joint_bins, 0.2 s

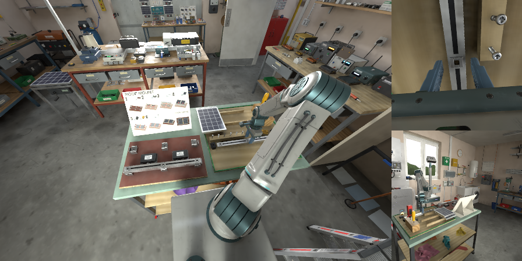R joints 55 42 24 107 -28 37 -104, 453 -295 50, -2 0 -100, 100 0 -2, 45. Torso joints 609. Base. Camera 0 137 737, 64 -11 -76, -17 -99 0

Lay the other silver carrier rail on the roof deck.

126 132 126 128 126 124 130 104 128 128 128 128
